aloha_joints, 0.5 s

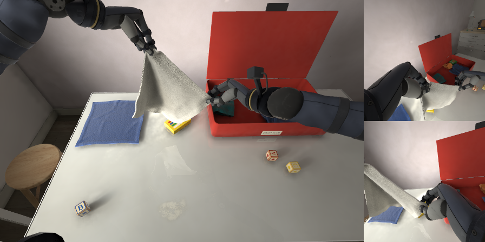R joints 84 48 -96 115 41 -30 111, 545 -20 286, 1 78 -63, 100 0 3, 0, tips 16 43 122, 21 58 125, 5 55 124, -13 53 122, -27 55 109. L joints 81 57 -58 106 88 -60 43, 563 155 439, 2 -54 -84, -96 23 -17, 0, tips 13 -37 125, 17 -50 125, 4 -49 127, -13 -47 122, -28 -49 110. Torso joints 703. Base. Head 8 50. Camera 126 11 670, 64 9 -77, 14 -99 0
[1.415, 0.995, -1.004, 1.853, 1.544, -1.048, 0.751, 0.00, 0.013, -0.037, 0.125, 0.017, -0.050, 0.125, 0.004, -0.049, 0.127, -0.013, -0.047, 0.122, -0.028, -0.049, 0.110, 1.474, 0.841, -1.677, 2.009, 0.714, -0.521, 1.942, 0.00, 0.016, 0.043, 0.122, 0.021, 0.058, 0.125, 0.005, 0.055, 0.124, -0.013, 0.053, 0.122, -0.027, 0.055, 0.109, 0.703, 0.000, 0.000, 0.000, 0.140, 0.873]

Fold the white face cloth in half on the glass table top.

[1.367, 1.026, -1.055, 1.976, 1.415, -1.054, 0.847, 0.00, 0.018, -0.064, 0.114, 0.019, -0.036, 0.120, 0.005, -0.040, 0.122, -0.013, -0.048, 0.122, -0.028, -0.050, 0.109, 1.707, 0.897, -1.844, 2.061, 0.949, -0.579, 1.670, 0.00, 0.018, 0.058, 0.115, 0.020, 0.045, 0.120, 0.004, 0.053, 0.123, -0.013, 0.053, 0.122, -0.027, 0.055, 0.109, 0.705, 0.000, 0.000, 0.000, 0.140, 0.873]
